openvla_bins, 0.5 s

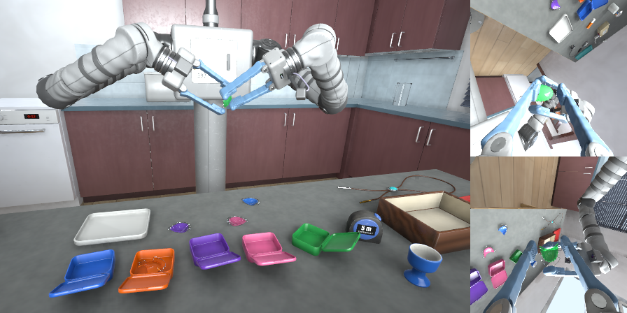R -30 -157 680, 82 45 35, 42 -89 17, 54. L -13 -153 653, -86 48 18, -36 -33 -87, 37. Camera 366, 3 -95 -33

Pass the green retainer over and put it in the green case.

126 127 129 128 129 128 144 129 128 127 128 128 128 66
